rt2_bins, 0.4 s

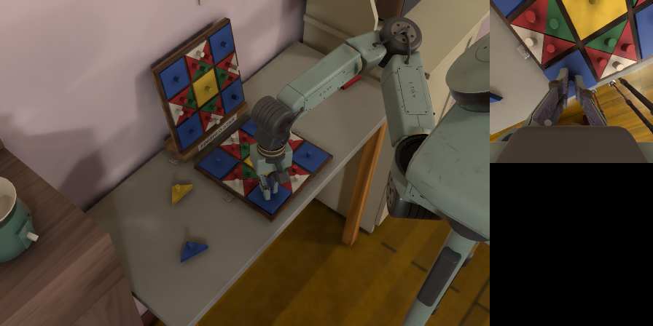R 536 92 58, 0 0 -100, -51 -86 0, 10. Base. Camera 56 736 1133, 41 -48 -77, -77 -64 -1

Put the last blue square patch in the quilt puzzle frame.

0 128 128 126 128 128 123 255 128 128 128
